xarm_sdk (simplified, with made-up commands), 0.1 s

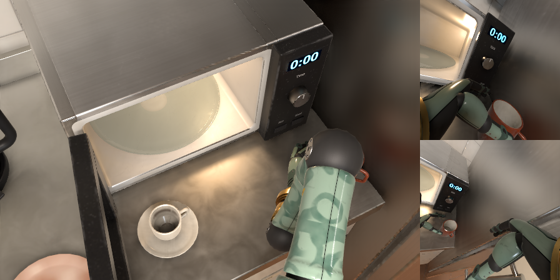R 340 30 339, 0 0 -100, 100 0 0, 81, tips 13 -10 103, 18 89 104, 3 90 105. L 450 179 61, 68 -66 -33, -70 -72 0, 81, tips 13 9 104, 18 -86 105, 3 -88 105. Camera -44 255 823, 52 17 -84, 32 -95 0
right.set_servo_cartesian([340.0, 30.1, 339.1, -179.9, 0.1, 90.1])
right.set_gripper_position(850)
right.move_thumb(12.6, -10.3, 103.3)
right.move_index(17.8, 89.0, 104.3)
right.move_middle(3.4, 89.6, 105.3)
left.set_servo_cartesian([450.3, 178.9, 61.2, -179.8, -71.0, -44.3])
left.set_gripper_position(850)
left.move_thumb(12.8, 9.0, 103.6)
left.move_index(18.0, -86.1, 105.3)
left.move_middle(3.1, -88.2, 105.1)

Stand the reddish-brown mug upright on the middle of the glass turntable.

right.set_servo_cartesian([340.3, 29.7, 339.0, -179.9, 0.1, 90.1])
left.set_servo_cartesian([462.6, 167.5, 47.6, -179.8, -71.0, -44.3])
left.move_thumb(12.9, 9.0, 103.6)
left.move_index(18.0, -87.5, 104.6)
left.move_middle(3.1, -88.3, 105.0)
